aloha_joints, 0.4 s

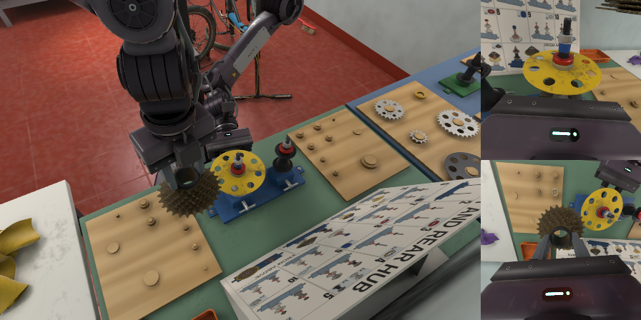R joints 110 33 -128 105 -60 9 -29, 463 -163 255, 0 0 -100, -15 99 0, 43. L joints 6 13 -83 73 61 -6 29, 423 -40 99, 94 -25 -21, -26 -97 0, 24. Torso joints 900. Base. Camera 746 -216 653, -53 30 -80, 49 87 0
[0.103, 0.225, -1.445, 1.283, 1.071, -0.109, 0.512, 0.21, 1.918, 0.570, -2.239, 1.832, -1.039, 0.165, -0.511, 0.39, 0.900, 0.000, 0.000, 0.000]

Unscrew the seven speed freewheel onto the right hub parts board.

[0.103, 0.226, -1.445, 1.285, 1.072, -0.109, 0.511, 0.00, 1.838, 0.704, -2.224, 1.742, -1.067, 0.118, -0.419, 0.30, 0.900, 0.000, 0.000, 0.000]
